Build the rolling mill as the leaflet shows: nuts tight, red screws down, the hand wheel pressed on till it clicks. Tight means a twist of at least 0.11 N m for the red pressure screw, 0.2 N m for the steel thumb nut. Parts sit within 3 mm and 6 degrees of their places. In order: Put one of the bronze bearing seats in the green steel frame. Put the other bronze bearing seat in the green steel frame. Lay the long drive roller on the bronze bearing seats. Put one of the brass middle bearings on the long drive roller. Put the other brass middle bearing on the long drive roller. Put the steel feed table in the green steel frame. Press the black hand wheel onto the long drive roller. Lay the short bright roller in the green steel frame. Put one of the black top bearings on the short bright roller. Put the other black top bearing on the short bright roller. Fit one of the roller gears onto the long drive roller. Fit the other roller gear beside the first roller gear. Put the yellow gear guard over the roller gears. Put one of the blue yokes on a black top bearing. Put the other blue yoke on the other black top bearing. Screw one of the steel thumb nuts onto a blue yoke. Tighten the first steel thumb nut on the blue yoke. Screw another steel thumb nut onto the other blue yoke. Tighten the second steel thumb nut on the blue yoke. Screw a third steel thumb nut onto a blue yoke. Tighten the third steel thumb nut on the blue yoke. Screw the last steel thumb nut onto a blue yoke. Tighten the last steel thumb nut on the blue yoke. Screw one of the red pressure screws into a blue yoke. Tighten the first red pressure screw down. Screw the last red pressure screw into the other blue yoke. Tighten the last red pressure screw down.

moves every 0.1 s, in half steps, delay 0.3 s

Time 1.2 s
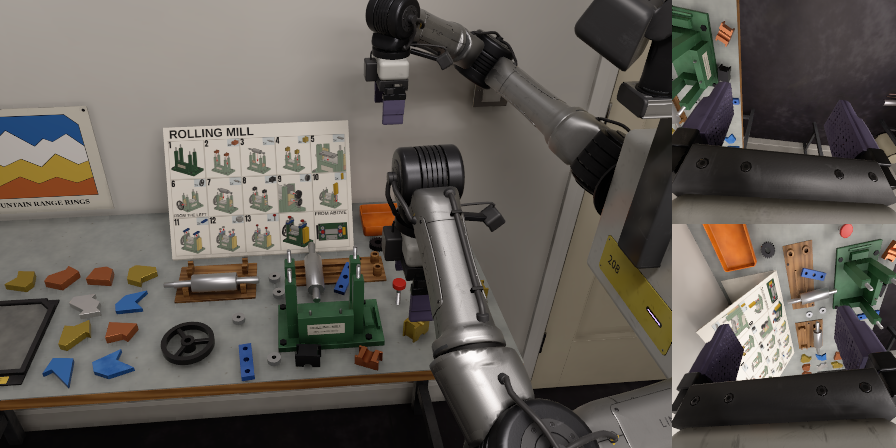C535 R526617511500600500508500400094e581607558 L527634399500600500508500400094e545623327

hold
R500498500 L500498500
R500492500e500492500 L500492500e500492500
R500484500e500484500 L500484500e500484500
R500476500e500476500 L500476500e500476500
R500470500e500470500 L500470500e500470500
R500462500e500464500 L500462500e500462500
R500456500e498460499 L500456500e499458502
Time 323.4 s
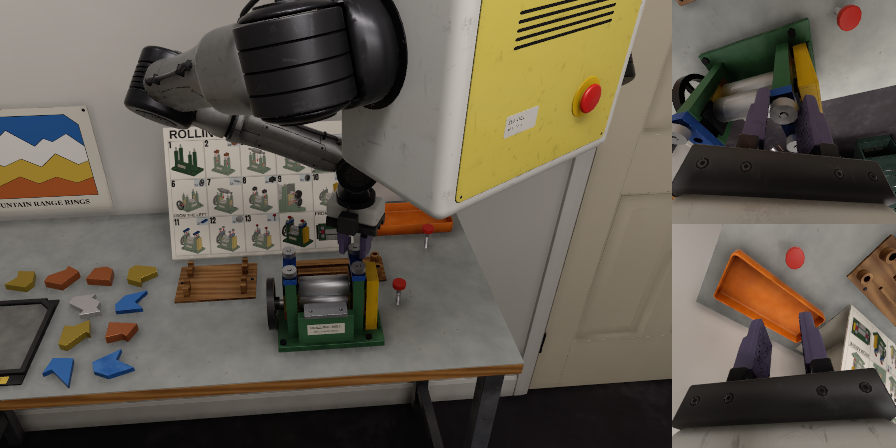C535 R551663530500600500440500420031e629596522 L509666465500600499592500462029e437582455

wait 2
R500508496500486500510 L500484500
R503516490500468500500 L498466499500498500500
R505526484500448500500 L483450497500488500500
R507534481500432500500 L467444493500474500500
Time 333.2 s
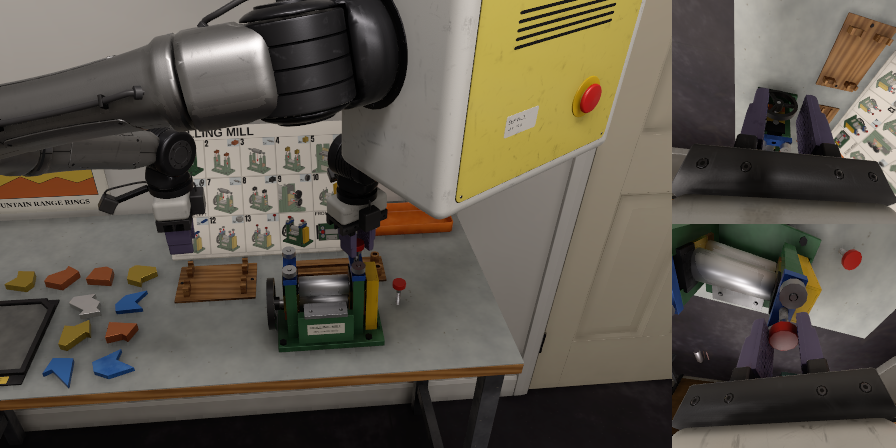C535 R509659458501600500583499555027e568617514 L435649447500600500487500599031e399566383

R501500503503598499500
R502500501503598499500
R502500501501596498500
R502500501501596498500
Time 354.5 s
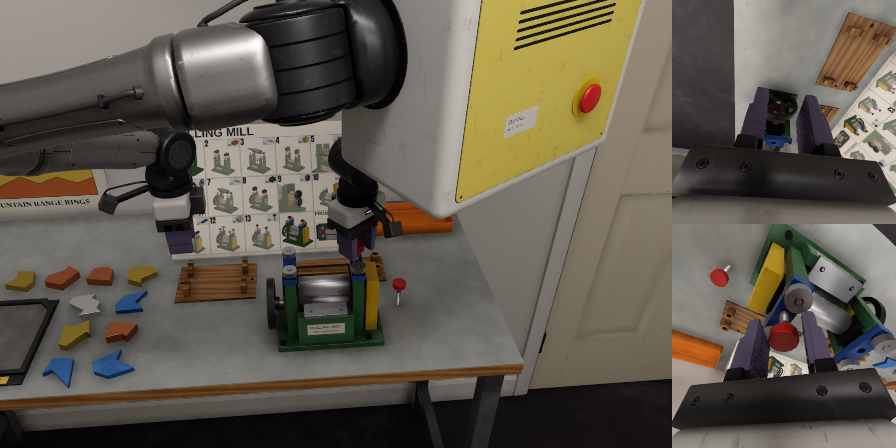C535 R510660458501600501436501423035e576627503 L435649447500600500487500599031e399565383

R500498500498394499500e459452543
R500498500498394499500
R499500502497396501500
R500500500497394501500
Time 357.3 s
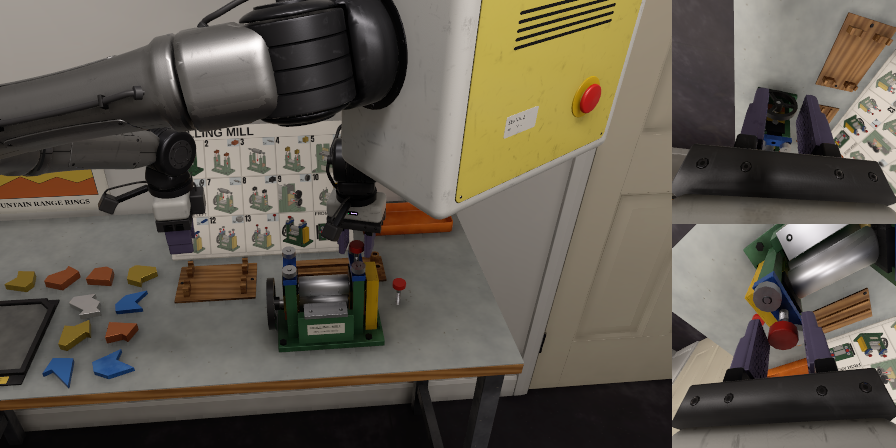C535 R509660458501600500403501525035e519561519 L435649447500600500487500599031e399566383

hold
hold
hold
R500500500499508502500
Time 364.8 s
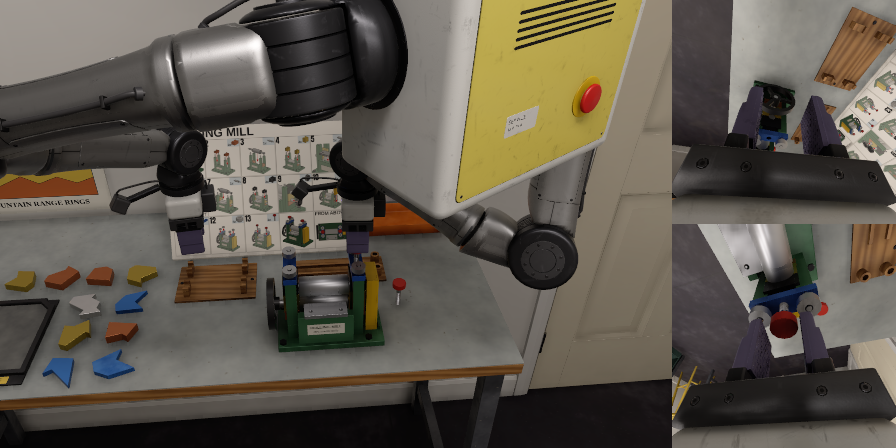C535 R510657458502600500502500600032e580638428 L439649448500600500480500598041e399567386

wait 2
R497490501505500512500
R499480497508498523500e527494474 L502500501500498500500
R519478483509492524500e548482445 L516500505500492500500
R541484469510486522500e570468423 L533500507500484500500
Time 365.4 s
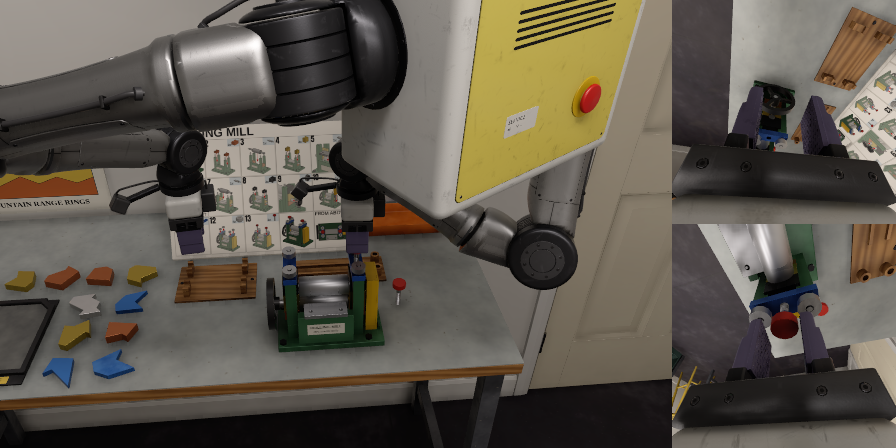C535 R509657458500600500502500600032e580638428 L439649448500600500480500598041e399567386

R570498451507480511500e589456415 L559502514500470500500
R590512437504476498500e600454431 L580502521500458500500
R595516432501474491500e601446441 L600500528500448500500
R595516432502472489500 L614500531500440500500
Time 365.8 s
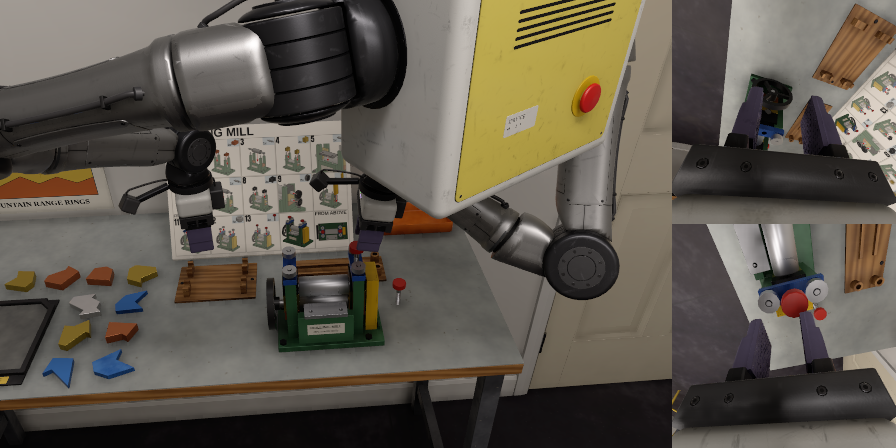C535 R515653453483598506495493600032e590634417 L444648449500600500471500596041e399568388

R596518431501472491500 L621500531500436500500
R598518432499474490500e620450509 L622502534500436500500
R596516431499474490500e616452528 L622500534500436500500
R595516432498472492500e606446532 L620500533498436499500
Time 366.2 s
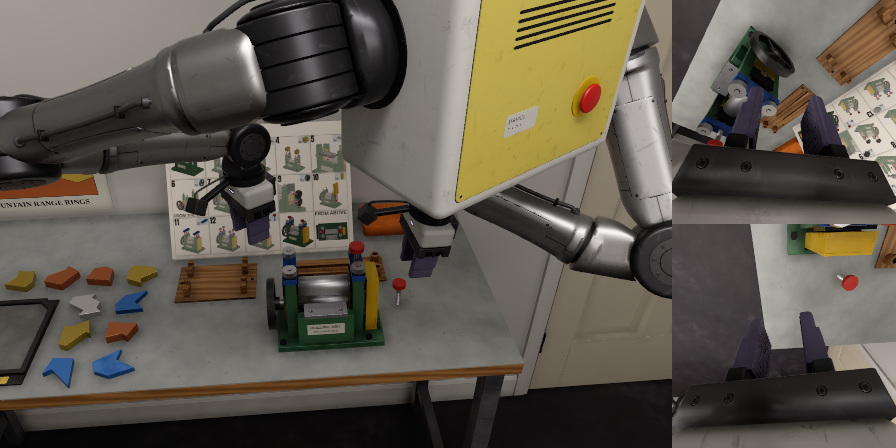C535 R536656438488599505474492596032e613622404 L466649455500600500435500576041e404579403

R598518432498472492500e597440529 L620500533501436498500
R595516432498474492500e585438529 L620500533500436500500
R585514438498476492500e568444526 L621500531500436500500
R571512449497480494500e552464537 L618506532500436500500
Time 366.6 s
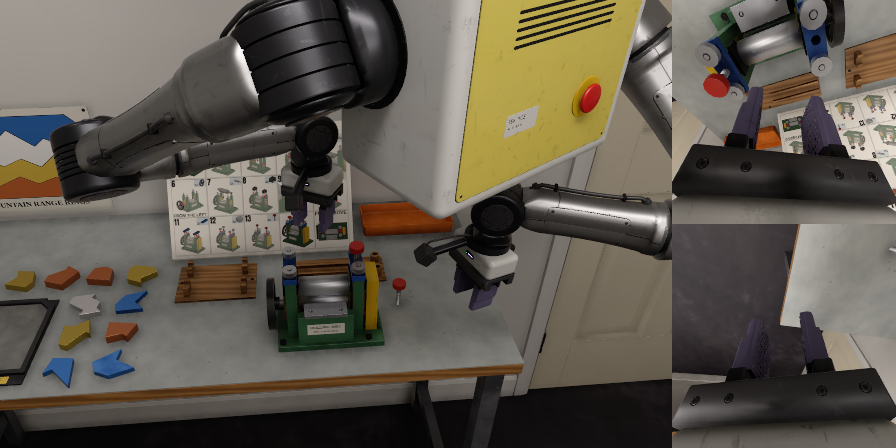C535 R558660423494600502454495589032e638610408 L493649463500600500407500537041e419595423

R553510461498486496500e537486547 L610526529500440500500
R535506476499490497500e522494534 L600548528501448498500
R516502488 L566580518501464498500
R503502495 L530608508500482500500e542534480
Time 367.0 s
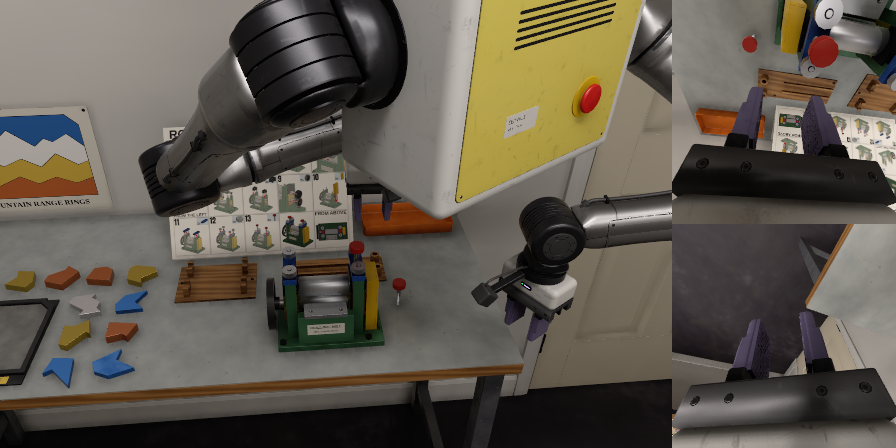C535 R575663410499600500440499580032e654599415 L520650470500600499401500488041e442609437

L508614502502494501500e522526478
R497500501498500499500 L499602502
L497576498
L497550498
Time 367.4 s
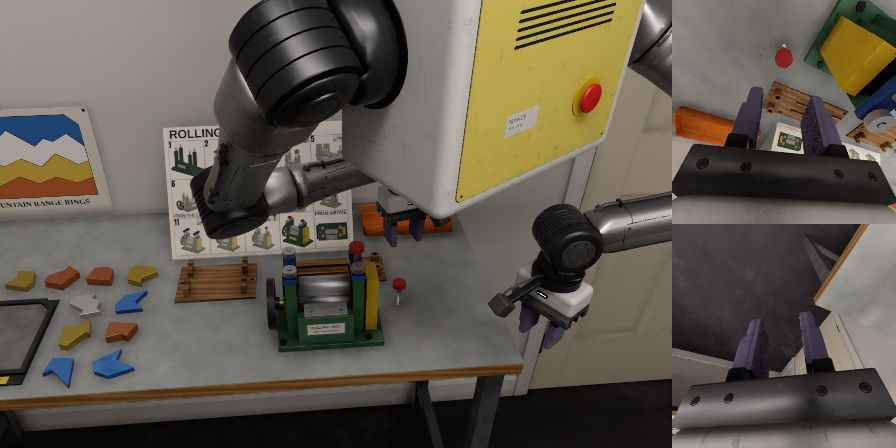C535 R578664408500600500437500578032e657598419 L532669473500600499406499466041e459620437

L497524501
hold
hold
L498516499
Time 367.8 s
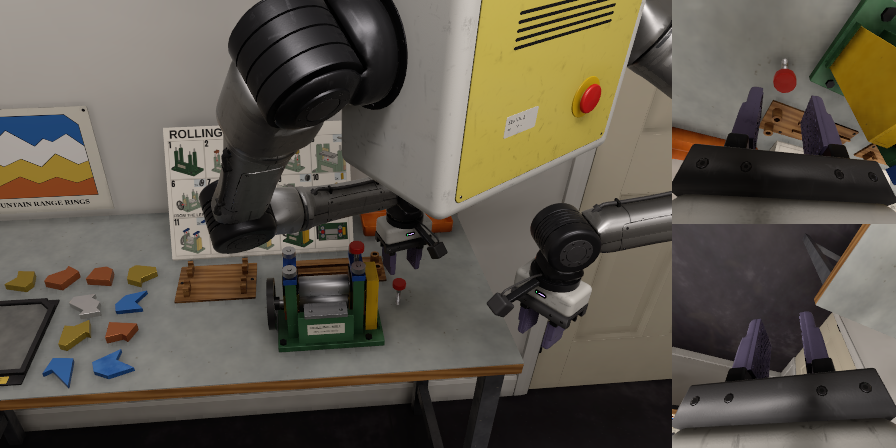C535 R578663408500600499437501578032e657598419 L532684473500600500406500466041e463624433

L498532499
L499540497
L500542500501502498500
L500540500
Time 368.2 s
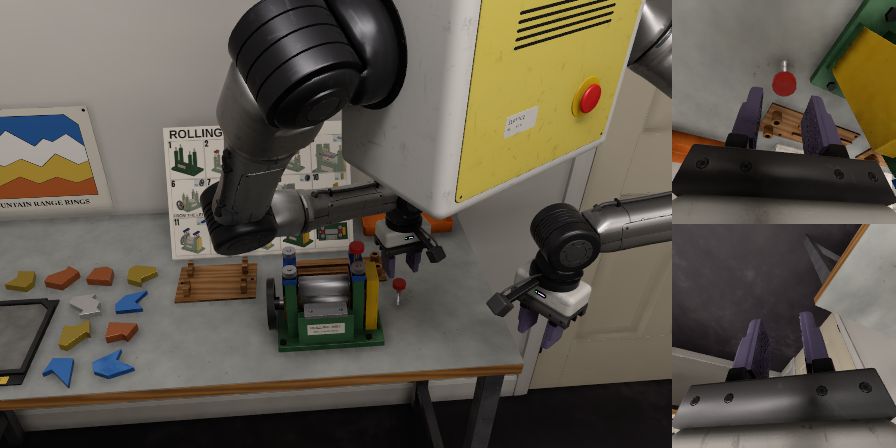C535 R578663408500600499437501578032e657598419 L532686473500600500406500466041e463624432

L500532500500500500500e509502501
L500518500
hold
hold
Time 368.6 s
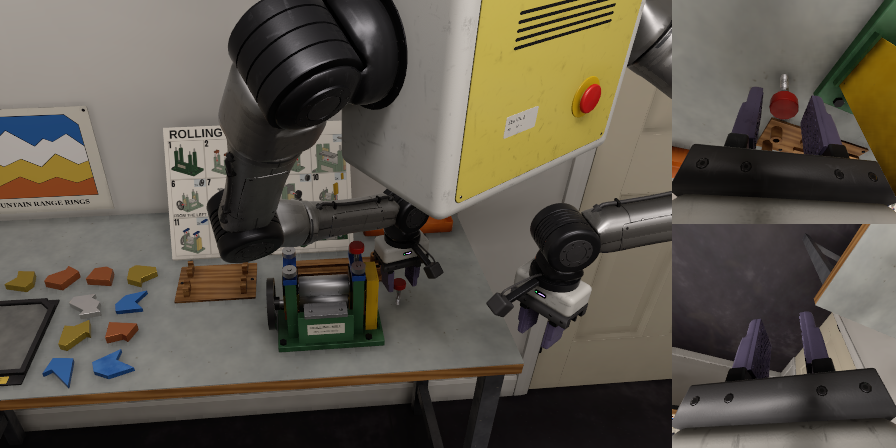C535 R578663408500600499437501578032e657598419 L532694473501600500406501467041e466626431

hold
L500500500500500500460
hold
hold
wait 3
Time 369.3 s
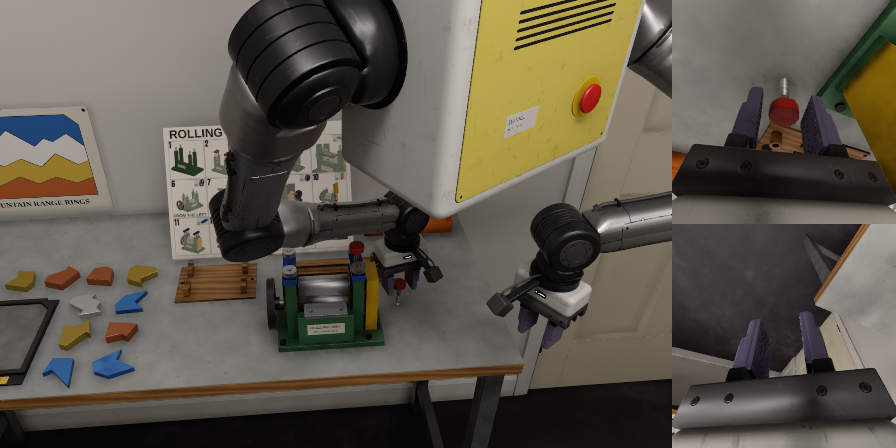C535 R578663408500600499437501578032e657598419 L532696473500600500406500467041e466626431

hold
hold
hold
hold
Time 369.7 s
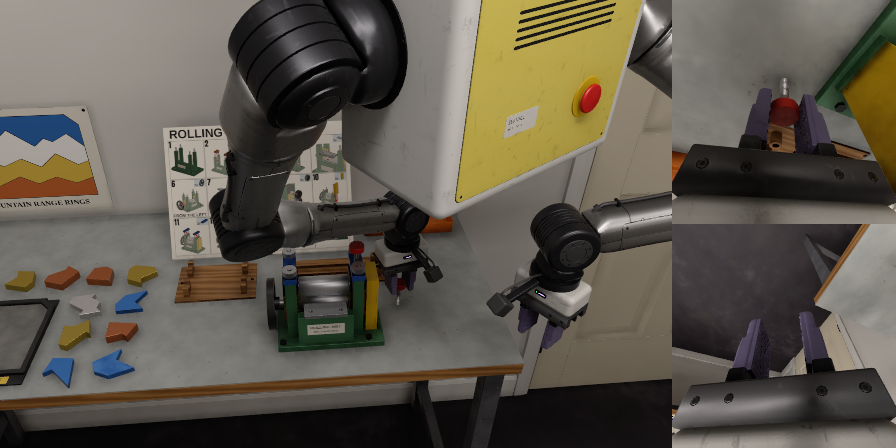C535 R578663408500600499437501578032e657598419 L532697473500600500406500467026e466626431

L500484500
L498464499
L494442499500498500500
L490422497500492500500
L481404493500484500500e460482505
L468396491497478501500e452478502
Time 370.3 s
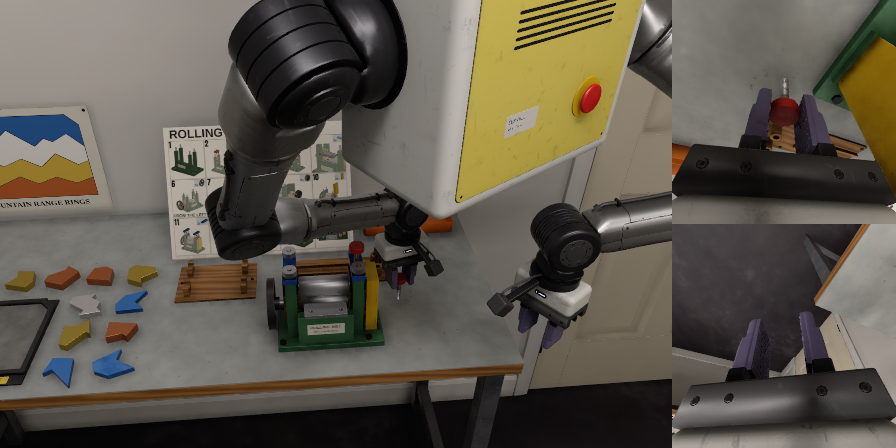C535 R578663408500600499437501578032e657598419 L532691473500600500406500467026e465625431

R500500500 L460390489497474501500e455480497
L460390486499472502500e459482495
L455392486500468500500e459482495
L449396484500464500500e446462510
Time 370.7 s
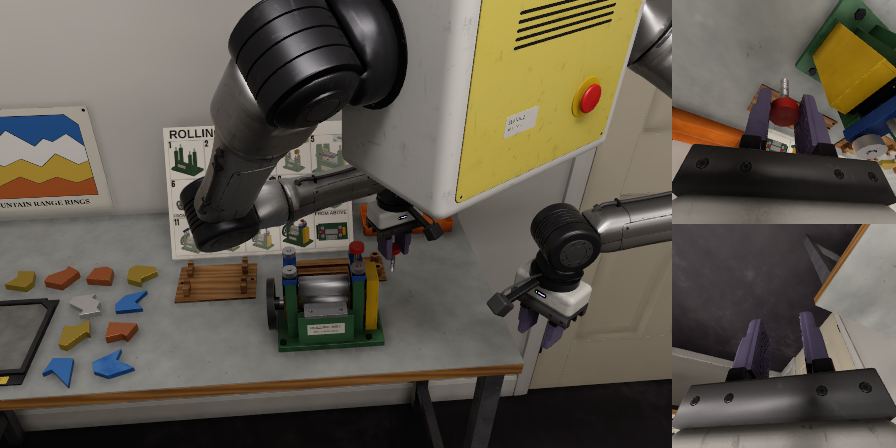C535 R578663408500600499437501578032e657598419 L528673472501600500410501457026e456622432

L431414479499454502500e419434516
L416436474497442501500e402418501
L403468467497432501500e404436463
L398496464498426499500e419472421
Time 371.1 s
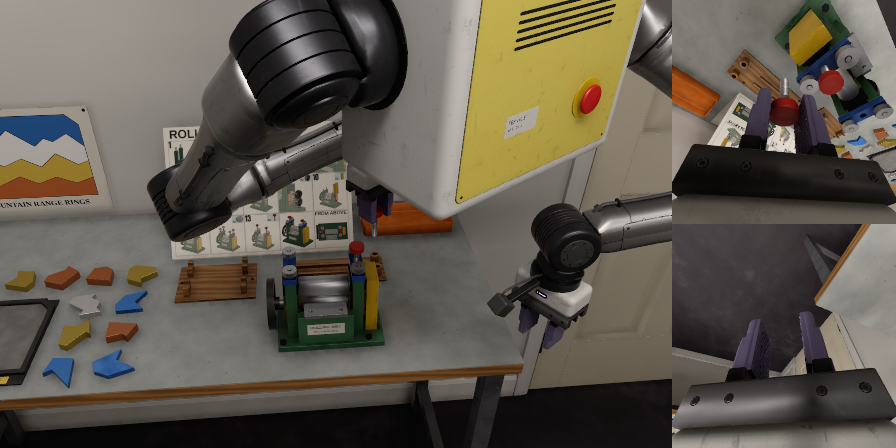C535 R578663408500600499437501578032e657598419 L516646468501600501426501433026e446616431

L398518464498426499500e434494395
L402532466499430502500
L420542474502444501500
L439550481500458500500e487514419
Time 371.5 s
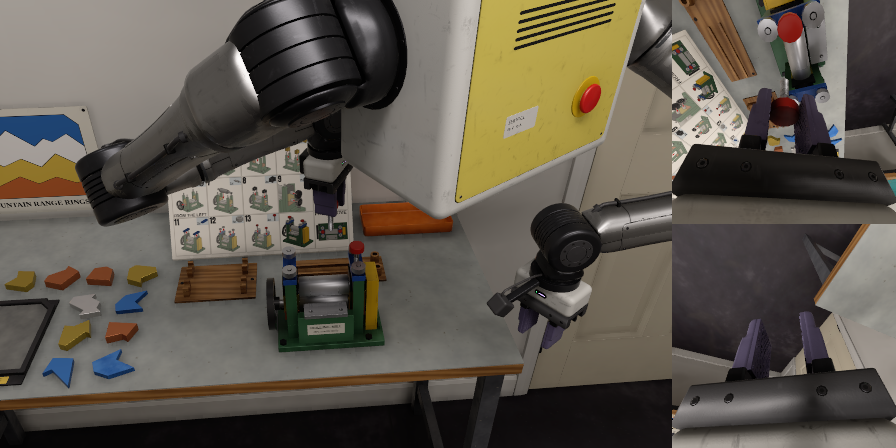C535 R578664408500600499437501578032e657598419 L497640462501600500462500407026e426604423

L468546491500478500500e501516450
L490538497
L500520500501500503500
L500506500
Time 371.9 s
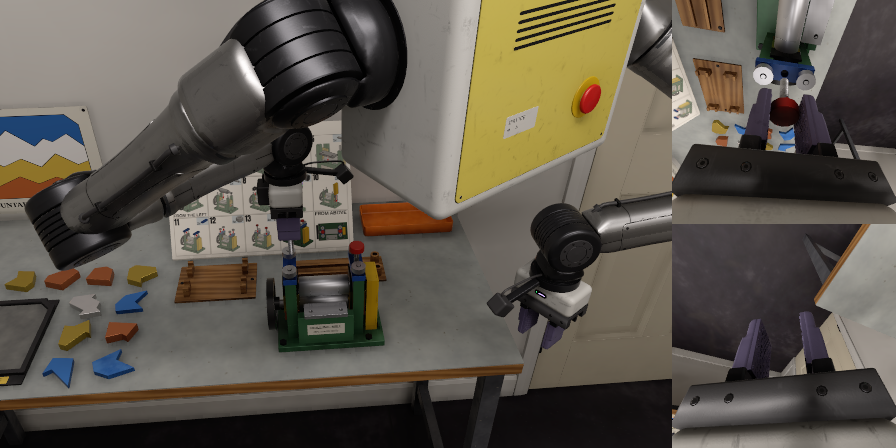C535 R578664408500600499437501578032e657598419 L479651455501600500508500400026e418605402

L500500500500500500500
hold
L500500500
L500506500
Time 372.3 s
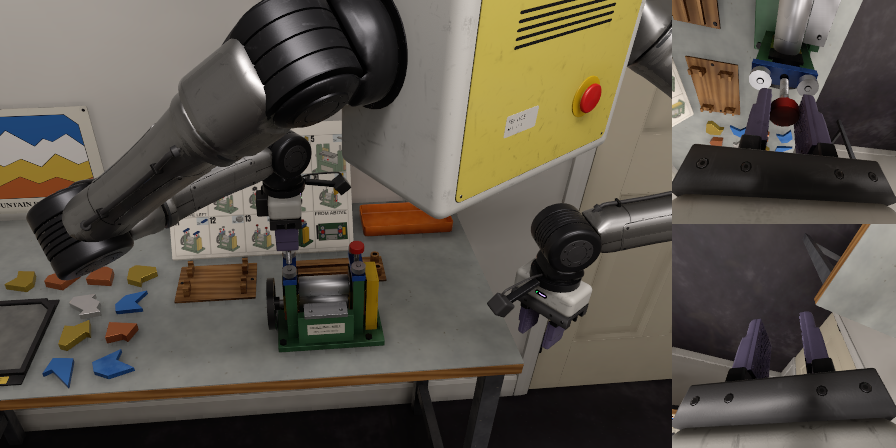C535 R578663408500600499437501578032e657598419 L478654455500600500508500400026e419607399

L500512500
L502516501
L501518503
L500518500
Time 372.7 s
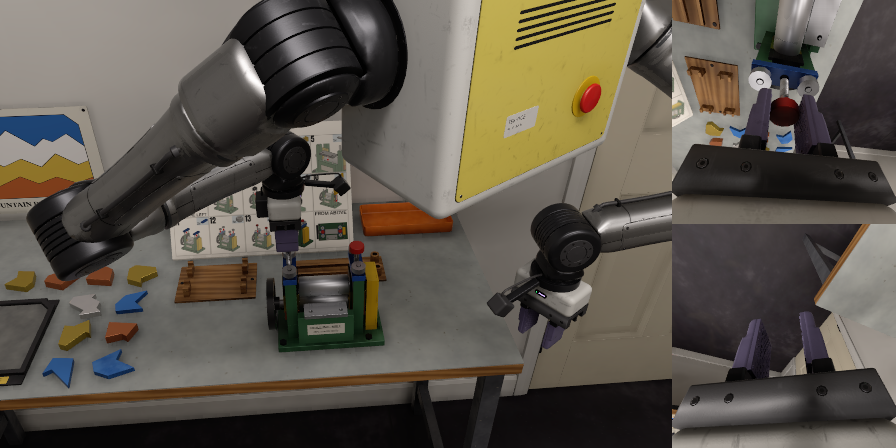C535 R578663408500600499437501578032e657598419 L478655455500600500508500400026e419607399

L500514500
L500508500
L500504500
hold
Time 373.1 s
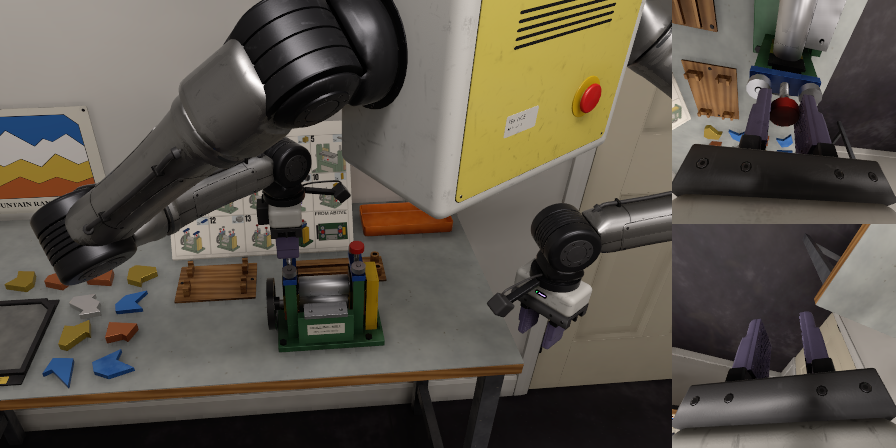C535 R578663408500600499437501578032e657598419 L478659455500600500508500400026e420608398

hold
L499502502500544500500
L499502502500588500500e479468527
L500502500500602500500
L500502500500602500500
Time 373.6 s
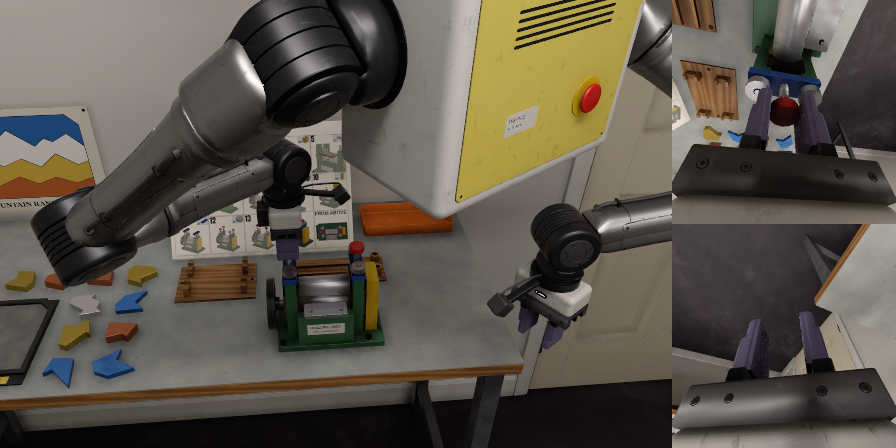C535 R578664408500600499437501578032e657598419 L478660455500600500504500400026e420608398

L500502500500602500500e483464534
L500502500500602500500
L500502500500602500500
L500502500500602500500e489462535
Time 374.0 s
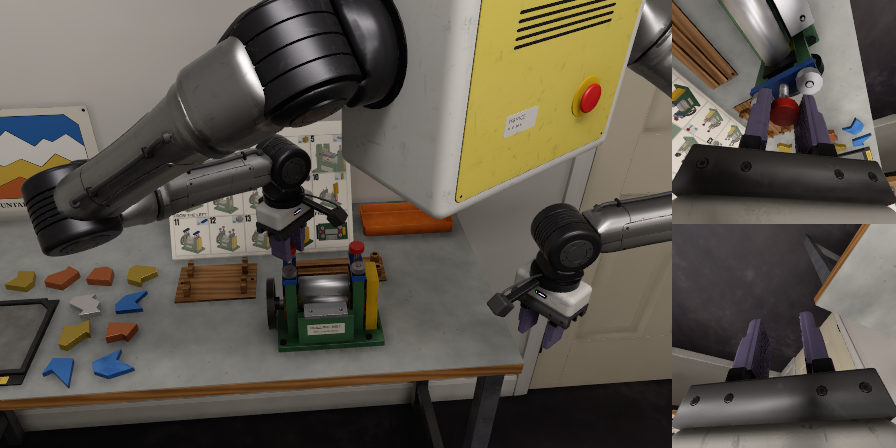C535 R578664408500600499437500578032e657598419 L478660455500600500433500425026e416602404

L500502500500602500500
L500502500501602503500
L498502499501604503500e494460538
L498502499500602500500
